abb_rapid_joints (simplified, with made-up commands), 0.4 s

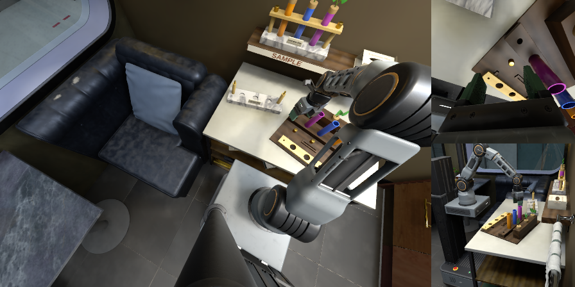R joints -2 27 107 0 46 -39, 502 19 131, 1 0 -100, 66 -75 0, 72. Torso joints 499. Base. Camera -10 193 701, 33 17 -93, 47 -88 0
MoveAbsJ [-2.3,26.9,106.9,0.4,45.8,-39.2], v10, fine, tool0;
g_MoveTo 71.7;
Set_torso [499.4];
Set_base [0.0,0.0,0.0];

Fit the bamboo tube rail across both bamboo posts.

MoveAbsJ [8.0,20.7,123.4,0.4,35.9,-64.0], v300, fine, tool0;
